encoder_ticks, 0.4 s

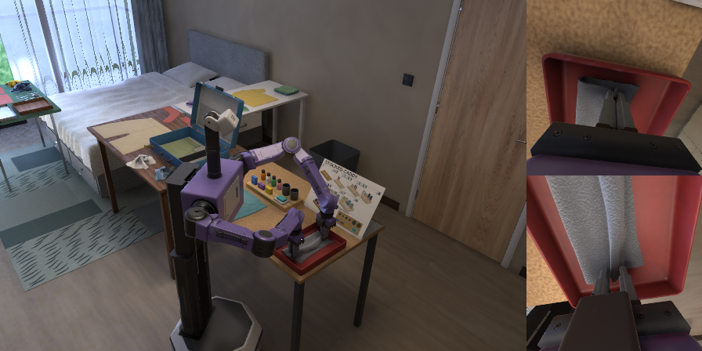R joints 85 8 76 92 -69 -90 55, 416 61 864, 0 0 -100, 84 -54 0, 21. L joints 110 35 41 90 -52 -65 -65, 540 235 864, 0 -1 -100, 84 -54 0, 6. Torso joints 774. Base. Camera 714 -1452 2207, -25 82 -51, 96 29 1
3017,2143,2915,3099,1261,1022,2672,21,3304,2450,2518,3069,1461,1312,1313,6,774,0,0,2048

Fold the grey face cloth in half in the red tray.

3011,2139,2911,3091,1261,1025,2666,21,3308,2433,2524,3051,1476,1295,1311,7,774,0,0,2048
